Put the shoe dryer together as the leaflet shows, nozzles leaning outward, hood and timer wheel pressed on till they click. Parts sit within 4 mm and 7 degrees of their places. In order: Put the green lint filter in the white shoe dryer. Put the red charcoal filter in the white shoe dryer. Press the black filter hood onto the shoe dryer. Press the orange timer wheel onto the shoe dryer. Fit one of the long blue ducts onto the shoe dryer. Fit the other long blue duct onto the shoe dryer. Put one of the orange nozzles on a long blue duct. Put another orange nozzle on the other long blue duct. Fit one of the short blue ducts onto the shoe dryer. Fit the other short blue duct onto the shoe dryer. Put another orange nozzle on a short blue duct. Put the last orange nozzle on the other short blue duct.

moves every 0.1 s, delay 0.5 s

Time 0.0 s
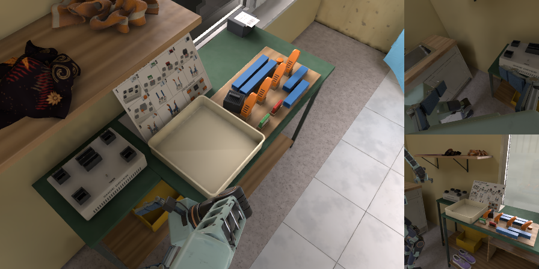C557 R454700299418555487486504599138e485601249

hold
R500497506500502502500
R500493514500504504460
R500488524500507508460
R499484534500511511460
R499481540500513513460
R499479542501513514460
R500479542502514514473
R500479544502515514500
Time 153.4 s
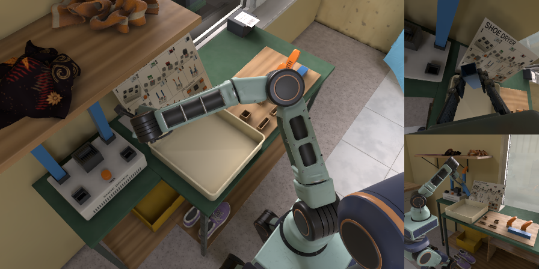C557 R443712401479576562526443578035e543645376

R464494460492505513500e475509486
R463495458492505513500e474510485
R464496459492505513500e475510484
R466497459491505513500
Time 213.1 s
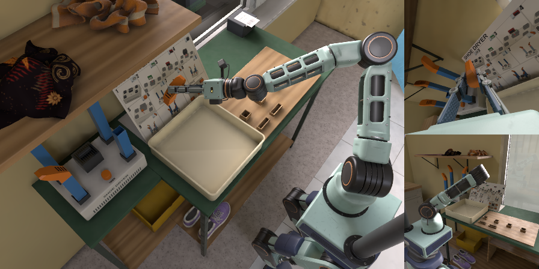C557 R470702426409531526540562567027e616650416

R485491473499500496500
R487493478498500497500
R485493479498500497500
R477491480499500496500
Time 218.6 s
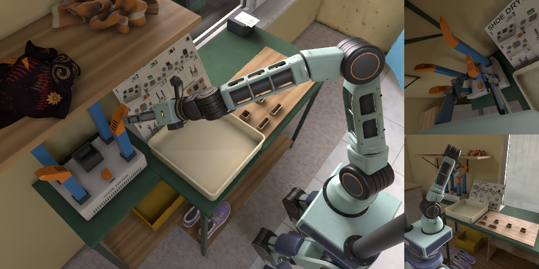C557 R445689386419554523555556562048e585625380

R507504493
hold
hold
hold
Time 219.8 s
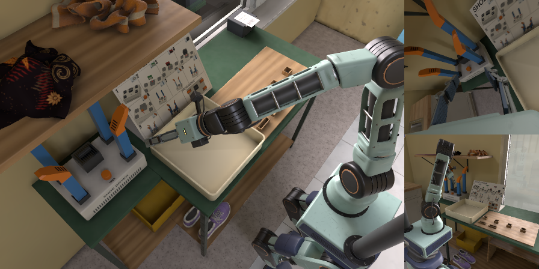C557 R463694372428567519562550560075e595619372

hold
hold
hold
hold
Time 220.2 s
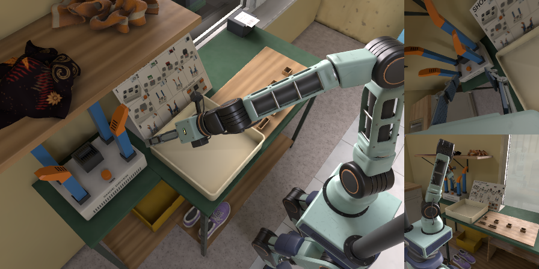C557 R463694372428567519562550560075e595619372

done
